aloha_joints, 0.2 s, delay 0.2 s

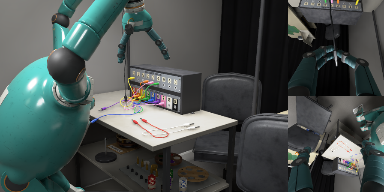R joints 107 129 -28 102 139 -115 -116, 280 -402 392, 25 25 -94, -83 55 -7, 126, tips 0 -75 146, 12 74 147, -12 74 147. L joints 42 142 38 80 108 -97 -50, 422 376 582, 74 25 -62, -33 95 0, 6, tips 0 10 144, 12 -13 146, -12 -13 147. Torso joints 366. Base. Camera -17 -1315 490, 30 92 -23, 95 -31 0
[0.735, 2.481, 0.655, 1.394, 1.884, -1.685, -0.876, 0.05, 0.000, 0.010, 0.144, 0.012, -0.013, 0.146, -0.012, -0.013, 0.147, 1.872, 2.245, -0.493, 1.788, 2.430, -2.009, -2.031, 1.00, 0.000, -0.075, 0.146, 0.012, 0.074, 0.147, -0.012, 0.074, 0.147, 0.366, 0.000, 0.000, 0.000]

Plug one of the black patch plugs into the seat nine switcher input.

[0.734, 2.481, 0.655, 1.393, 1.884, -1.686, -0.876, 0.00, 0.000, -0.017, 0.126, 0.012, 0.010, 0.135, -0.012, 0.012, 0.134, 1.872, 2.245, -0.493, 1.788, 2.430, -2.009, -2.031, 1.00, 0.000, -0.075, 0.146, 0.012, 0.074, 0.147, -0.012, 0.074, 0.147, 0.366, 0.000, 0.000, 0.000]
